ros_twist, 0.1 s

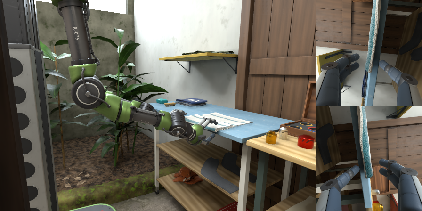R 648 -197 805, 97 26 3, -3 -1 100, 45, tips 0 -32 145, 12 31 147, -12 30 147. L 617 29 804, 100 1 5, 5 0 -100, 45, tips 0 32 146, 12 -31 147, -12 -30 147. Base. Camera 95 -903 1073, 36 92 -18, 93 -37 0

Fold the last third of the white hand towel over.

right_twist: {linear: {x: 0.000, y: 0.000, z: 0.000}, angular: {x: 0.00, y: 0.00, z: 0.00}}
right_gripper: {position: 0.036}
right_thumb: {thumb_x: 0.000, thumb_y: 0.000, thumb_z: 0.000}
right_index: {index_x: 0.000, index_y: 0.000, index_z: 0.000}
right_middle: {middle_x: 0.000, middle_y: 0.000, middle_z: 0.000}
left_twist: {linear: {x: 0.003, y: -0.001, z: 0.011}, angular: {x: 0.00, y: 0.00, z: 0.00}}
left_gripper: {position: 0.035}
left_thumb: {thumb_x: 0.000, thumb_y: 0.000, thumb_z: 0.000}
left_index: {index_x: 0.000, index_y: 0.000, index_z: 0.000}
left_middle: {middle_x: 0.000, middle_y: 0.000, middle_z: 0.000}
cmd_vel: {linear: {x: 0.000, y: 0.000}, angular: {z: 0.00}}
